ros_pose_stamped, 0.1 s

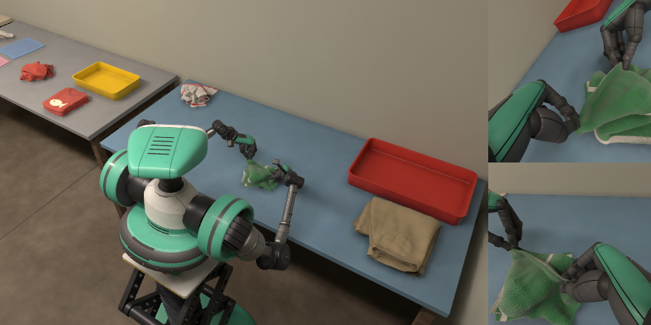R 590 -54 45, -5 67 -74, 100 7 -1, 0, tips 16 38 126, 22 54 127, 3 51 127, -12 47 122, -28 49 109. L 624 93 72, 3 -12 -99, -76 64 -10, 0, tips 18 -39 124, 21 -51 126, 9 -52 126, -12 -47 122, -28 -49 109. Base. Camera -497 -650 1296, 60 41 -68, 55 -84 -3
right_pose: {position: {x: 0.5902, y: -0.0544, z: 0.0449}, orientation: {x: -0.638, y: -0.682, z: -0.242, w: 0.263}}
right_gripper: {position: 0.0000}
right_thumb: {thumb_x: 0.0162, thumb_y: 0.0384, thumb_z: 0.1256}
right_index: {index_x: 0.0216, index_y: 0.0539, index_z: 0.1266}
right_middle: {middle_x: 0.0034, middle_y: 0.0506, middle_z: 0.1268}
right_ring: {ring_x: -0.0123, ring_y: 0.0472, ring_z: 0.1221}
right_little: {little_x: -0.0280, little_y: 0.0488, little_z: 0.1095}
left_pose: {position: {x: 0.6239, y: 0.0927, z: 0.0721}, orientation: {x: 0.418, y: -0.906, z: 0.060, w: 0.010}}
left_gripper: {position: 0.0000}
left_thumb: {thumb_x: 0.0179, thumb_y: -0.0388, thumb_z: 0.1242}
left_index: {index_x: 0.0211, index_y: -0.0515, index_z: 0.1259}
left_middle: {middle_x: 0.0086, middle_y: -0.0524, middle_z: 0.1258}
left_ring: {ring_x: -0.0122, ring_y: -0.0469, ring_z: 0.1218}
left_little: {little_x: -0.0280, little_y: -0.0490, little_z: 0.1088}
base: {forward: 0.0000, left: 0.0000, turn_left: 0.000}

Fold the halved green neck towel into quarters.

right_pose: {position: {x: 0.5888, y: -0.0544, z: 0.0449}, orientation: {x: -0.638, y: -0.682, z: -0.241, w: 0.264}}
right_thumb: {thumb_x: 0.0220, thumb_y: 0.0855, thumb_z: 0.0962}
right_index: {index_x: 0.0186, index_y: 0.0264, index_z: 0.1123}
right_middle: {middle_x: 0.0059, middle_y: 0.0350, middle_z: 0.1172}
right_ring: {ring_x: -0.0122, ring_y: 0.0467, ring_z: 0.1219}
right_little: {little_x: -0.0271, little_y: 0.0496, little_z: 0.1094}
left_thumb: {thumb_x: 0.0216, thumb_y: -0.0806, thumb_z: 0.0990}
left_index: {index_x: 0.0186, index_y: -0.0254, index_z: 0.1120}
left_middle: {middle_x: 0.0047, middle_y: -0.0386, middle_z: 0.1184}
left_ring: {ring_x: -0.0122, ring_y: -0.0471, ring_z: 0.1218}
left_little: {little_x: -0.0279, little_y: -0.0488, little_z: 0.1087}
base: {forward: 0.0000, left: -0.0001, turn_left: 0.000}
